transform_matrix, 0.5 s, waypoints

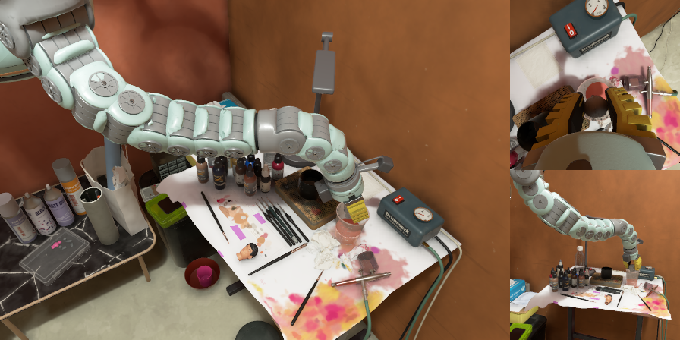R 645 350 795, 24 34 -91, 82 -57 0, 30. Camera 859 -178 1406, -50 52 -69, 71 70 0
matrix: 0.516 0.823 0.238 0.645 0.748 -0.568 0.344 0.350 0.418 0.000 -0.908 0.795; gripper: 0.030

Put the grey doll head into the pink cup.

matrix: 0.515 0.823 0.238 0.645 0.748 -0.568 0.344 0.351 0.418 0.000 -0.908 0.795; gripper: 0.045
